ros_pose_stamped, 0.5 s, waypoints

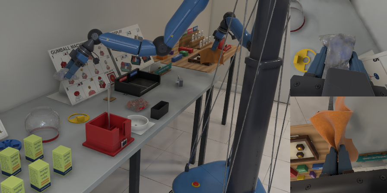R 503 -243 948, 28 19 -94, -57 82 0, 8. L 348 797 965, 6 64 -76, 100 -9 1, 52. Base. Camera -1149 1243 1508, 79 -47 -39, -49 -87 4
right_pose: {position: {x: 0.5030, y: -0.2426, z: 0.9481}, orientation: {x: -0.295, y: 0.940, z: 0.050, w: 0.166}}
right_gripper: {position: 0.0079}
left_pose: {position: {x: 0.3483, y: 0.7969, z: 0.9655}, orientation: {x: -0.691, y: -0.635, z: -0.257, w: 0.229}}
left_gripper: {position: 0.0516}
base: {forward: 0.0000, left: 0.0000, turn_left: 0.000}

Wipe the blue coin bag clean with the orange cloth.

right_pose: {position: {x: 0.5037, y: -0.2437, z: 0.9474}, orientation: {x: -0.295, y: 0.940, z: 0.050, w: 0.166}}
right_gripper: {position: 0.0043}
left_pose: {position: {x: 0.3491, y: 0.7957, z: 0.9665}, orientation: {x: -0.691, y: -0.635, z: -0.257, w: 0.230}}
left_gripper: {position: 0.0510}
base: {forward: 0.0152, left: -0.1355, turn_left: -0.001}
